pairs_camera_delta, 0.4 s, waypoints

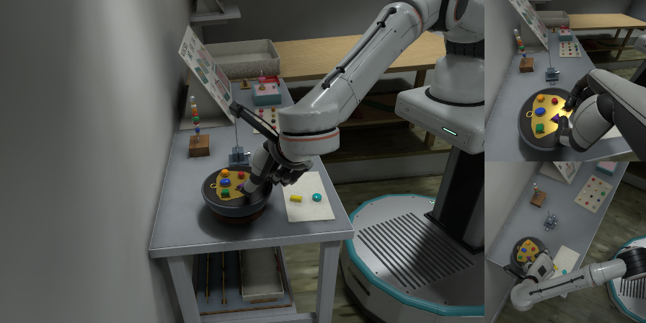R 20 50 775, -45 67 59, 39 -45 80, 8, tips 24 44 155, 26 85 151, 9 62 105, -14 57 94, -30 55 85. Base. Camera 540, -7 -84 -54

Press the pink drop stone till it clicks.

position x=+3 y=-4 z=-14 rotation rx=-0.4 ry=-1.2 rz=-1.3 grip=+36 thumb thumb_x=-5 thumb_y=-19 thumb_z=+13 index index_x=-9 index_y=+43 index_z=+23 middle middle_x=+0 middle_y=+0 middle_z=+0 ring ring_x=+0 ring_y=+0 ring_z=+0 little little_x=+0 little_y=+0 little_z=+0 | base forward=+1 left=+0 turn_left=+0.1
